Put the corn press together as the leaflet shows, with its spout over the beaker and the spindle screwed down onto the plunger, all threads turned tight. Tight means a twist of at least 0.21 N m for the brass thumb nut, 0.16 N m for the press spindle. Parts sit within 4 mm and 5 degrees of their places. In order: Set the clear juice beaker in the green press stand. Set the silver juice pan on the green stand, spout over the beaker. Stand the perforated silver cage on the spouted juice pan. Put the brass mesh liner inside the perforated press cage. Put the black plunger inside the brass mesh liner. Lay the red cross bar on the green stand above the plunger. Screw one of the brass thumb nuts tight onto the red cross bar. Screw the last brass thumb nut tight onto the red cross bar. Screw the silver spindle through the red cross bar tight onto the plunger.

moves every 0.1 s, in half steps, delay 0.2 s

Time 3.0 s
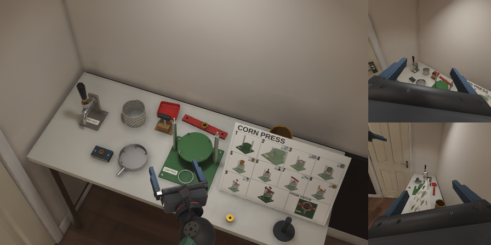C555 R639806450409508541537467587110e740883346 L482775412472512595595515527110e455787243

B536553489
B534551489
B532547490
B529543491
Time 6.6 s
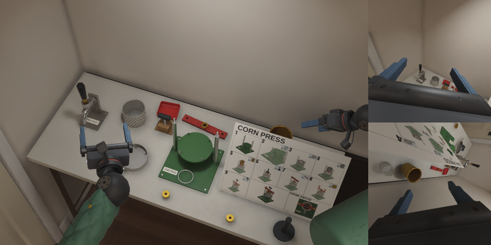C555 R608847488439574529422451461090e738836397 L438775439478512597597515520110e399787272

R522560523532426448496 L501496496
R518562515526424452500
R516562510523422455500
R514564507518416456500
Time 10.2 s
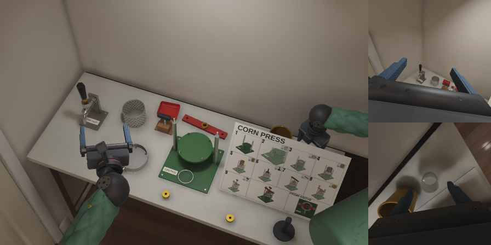C555 R617895496500600501563500422086e725805438 L438775439478512597597515520110e400788272

Re487456529
Re485458529
Re483458528
Re482460527
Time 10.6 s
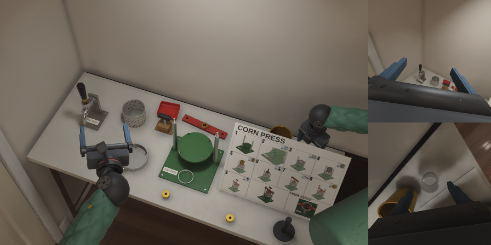C555 R617895496500600501563501422086e724796443 L438775439478512597597515520110e400788272

hold
hold
hold
hold
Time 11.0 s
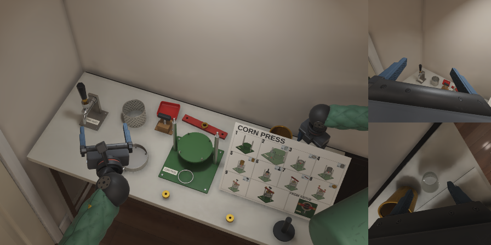C555 R617895496500600501563500422086e723790446 L437775439478512597597515520110e400788272

R503504499500500500496
R503514497500500500492
R501526496e482514508
R501536496499500502493e480516510
R501542498
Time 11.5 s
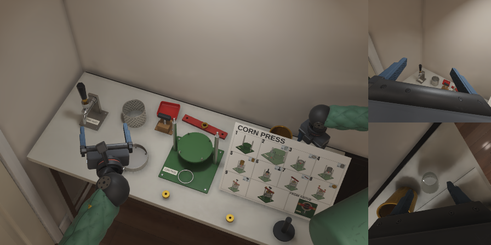C555 R618898496500600500563500422078e722791446 L438775439478512597597515520110e400788272

R503546497500500500495
R503538497
R501530496500500500500
R503518499 L503496497
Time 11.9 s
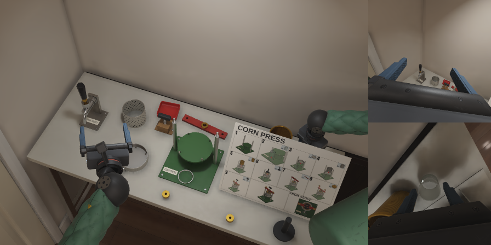C555 R617907496500600500563500422066e719795447 L438775439478512597597515520110e400788272

R503510499
R501502498
hold
hold
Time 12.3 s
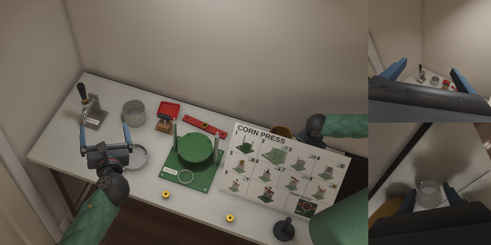C555 R617910496500600500563500422066e719797447 L438775439478512597597515520110e400788272

hold
R503498499500500500481
hold
hold
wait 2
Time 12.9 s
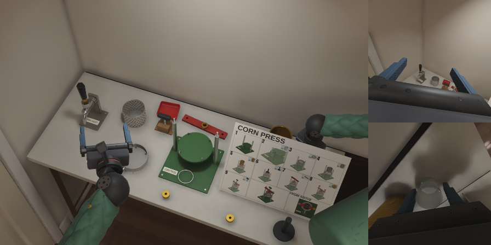C555 R617911496500600500563500422053e718797447 L438775440478512597597515520110e400788272

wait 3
R503488499
R501476498
R499458497
R497440497
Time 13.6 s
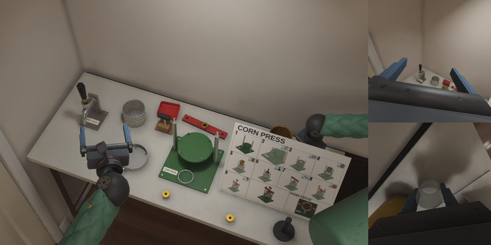C555 R617909496500600500563500422052e719796447 L438775440478512597597515520110e400788272

R493418495e506466506
R489400496e505456510
R485390495
R483388494
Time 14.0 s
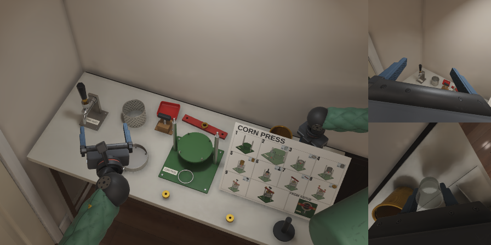C555 R615893495500600500563500422052e722789447 L438775439478512597597515520110e400788272

R483386494
R483386494e498460510
R483386494e495454513
R483388494
